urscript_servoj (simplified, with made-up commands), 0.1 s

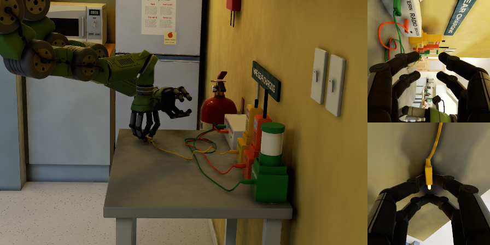R joints -50 39 28 23 35 -110 -132, 458 251 16, 1 0 -100, -80 -60 -1, 3, tips 18 -8 145, 18 10 146, -18 5 145, -18 -4 145. L joints 42 29 35 1 127 -120 105, 600 337 109, 56 -83 0, 0 0 100, 29, tips 18 22 146, 18 -22 146, -18 -22 146, -18 22 147. Torso joints 727. Base. Camera 443 -1572 552, 8 96 -26, 100 -7 3
right: servoj([-0.8737, 0.6892, 0.4913, 0.4010, 0.6136, -1.9145, -2.2987])
right: rq_move(249)
right: set_thumb([0.018, -0.008, 0.145])
right: set_index([0.018, 0.010, 0.146])
right: set_middle([-0.018, 0.005, 0.145])
right: set_ring([-0.018, -0.004, 0.145])
left: servoj([0.7414, 0.5062, 0.6104, 0.0175, 2.2241, -2.0996, 1.8397])
left: rq_move(197)
left: set_thumb([0.018, 0.022, 0.146])
left: set_index([0.018, -0.022, 0.146])
left: set_middle([-0.018, -0.022, 0.146])
left: set_ring([-0.018, 0.022, 0.147])
set_torso([0.727])
set_base([0.000, 0.000, 0.0000])

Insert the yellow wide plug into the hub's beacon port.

right: servoj([-0.8742, 0.6781, 0.5043, 0.4049, 0.6178, -1.9230, -2.2937])
right: rq_move(255)
right: set_thumb([0.019, 0.022, 0.125])
right: set_index([0.018, -0.033, 0.112])
right: set_middle([-0.018, -0.036, 0.111])
right: set_ring([-0.018, 0.038, 0.110])
left: servoj([0.7415, 0.5051, 0.6124, 0.0172, 2.2229, -2.0991, 1.8404])
left: rq_move(198)
set_base([0.000, 0.000, 0.0001])
